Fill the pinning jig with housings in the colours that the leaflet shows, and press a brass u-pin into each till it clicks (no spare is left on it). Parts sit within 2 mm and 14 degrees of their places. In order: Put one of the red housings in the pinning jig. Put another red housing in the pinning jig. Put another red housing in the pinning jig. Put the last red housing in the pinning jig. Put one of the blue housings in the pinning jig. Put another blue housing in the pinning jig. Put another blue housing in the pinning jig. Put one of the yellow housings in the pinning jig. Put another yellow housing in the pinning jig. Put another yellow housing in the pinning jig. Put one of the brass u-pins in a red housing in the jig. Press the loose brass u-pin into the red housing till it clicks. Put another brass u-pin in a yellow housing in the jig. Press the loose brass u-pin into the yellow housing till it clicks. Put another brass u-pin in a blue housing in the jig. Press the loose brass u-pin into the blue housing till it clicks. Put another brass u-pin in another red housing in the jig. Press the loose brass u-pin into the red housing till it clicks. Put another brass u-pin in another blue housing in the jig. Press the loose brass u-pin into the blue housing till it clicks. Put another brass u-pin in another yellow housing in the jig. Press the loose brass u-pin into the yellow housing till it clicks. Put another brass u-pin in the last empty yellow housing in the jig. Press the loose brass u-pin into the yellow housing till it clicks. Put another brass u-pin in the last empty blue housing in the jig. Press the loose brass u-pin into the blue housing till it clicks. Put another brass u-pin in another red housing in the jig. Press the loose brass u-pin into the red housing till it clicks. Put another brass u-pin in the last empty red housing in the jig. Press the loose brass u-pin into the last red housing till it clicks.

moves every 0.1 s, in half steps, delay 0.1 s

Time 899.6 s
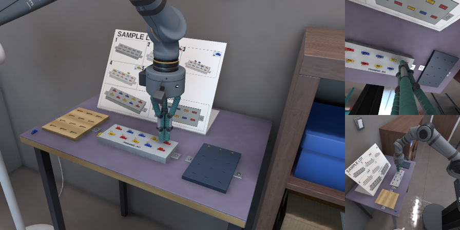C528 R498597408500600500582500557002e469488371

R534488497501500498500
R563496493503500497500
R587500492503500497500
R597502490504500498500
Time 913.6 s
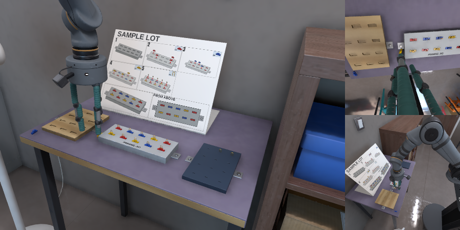C528 R447596414499600496597502524045e436476381

R500500500
hold
hold
hold
R502504501
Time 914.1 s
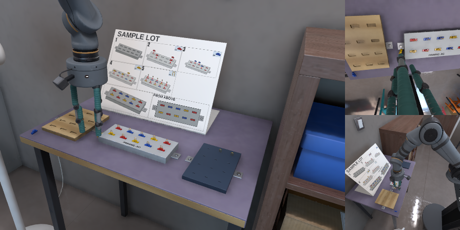C528 R447596414499600497597502524045e436476381

R502510501
R502516501
R503518500
R501518498
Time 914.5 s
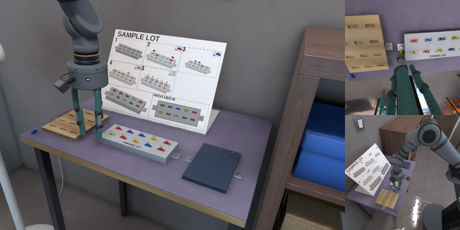C528 R447599414499600496597502524045e437477382

R500514500
R500512500
R499510502
R500506500
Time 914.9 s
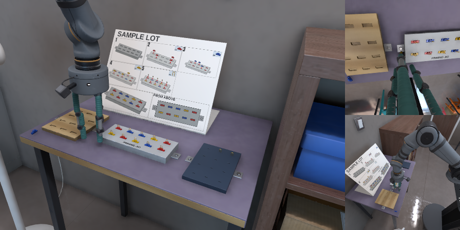C528 R447602414499600496597502524045e437480384

R500506500
R497506497
R494506495
R491508492
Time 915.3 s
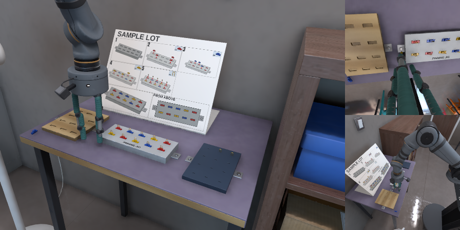C528 R447602414499600497597501524045e437480384

R488508490
R483508489
R483508489
R490504494
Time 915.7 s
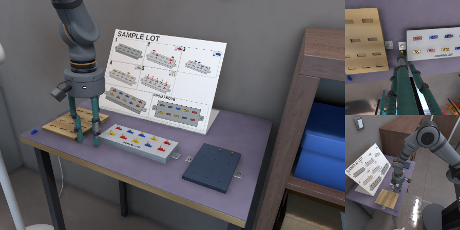C528 R445603413499600497597501524045e436479384

R491502492
hold
hold
R498498499
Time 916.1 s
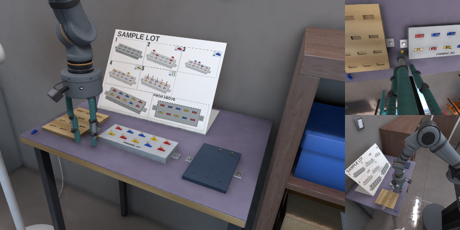C528 R444603412499600497597501524045e435479384

R498494499
R500494500
hold
hold
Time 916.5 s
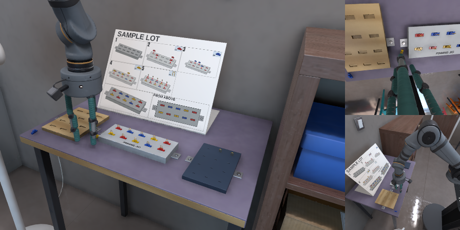C528 R443602411499600497597502524045e435478383

hold
R500492500
R500482500
R500468500
R500456500
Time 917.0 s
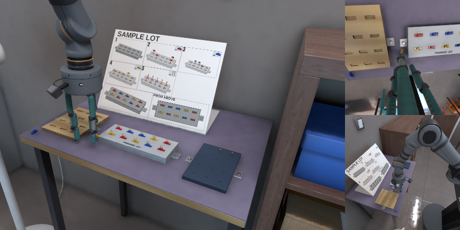C528 R443600411499600497597502524045e435477382

R500446500
R500442500
R500440500
R500438500
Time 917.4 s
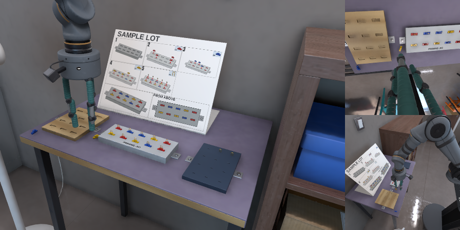C528 R443589411499600497597502524045e433470377

R500442500
R500448500
R500460500
R500472500
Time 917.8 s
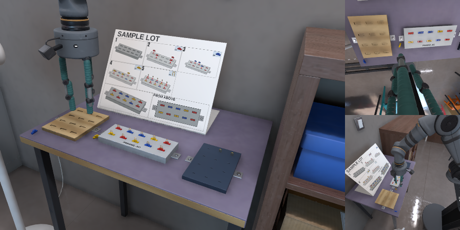C528 R443576411499600497597502524045e431464370

R500486500
R500496500
hold
hold
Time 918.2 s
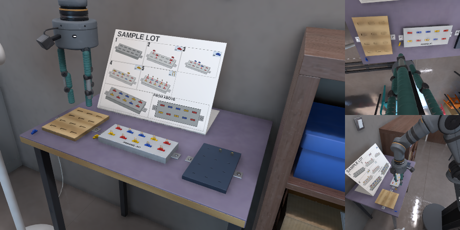C528 R443572411499600497597502524045e430463368

R500500500
hold
hold
hold
